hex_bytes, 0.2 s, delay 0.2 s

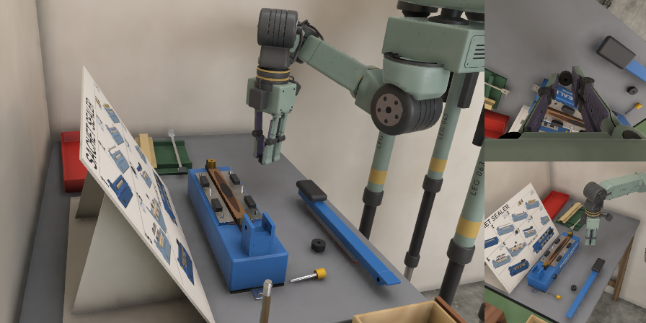R 71 338 840, -1 100 -1, 73 0 -69, 22. Base. Camera 1201, 3 40 92, 100 -7 0

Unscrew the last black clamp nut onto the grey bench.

8307FB9538097F8808DC0800800800
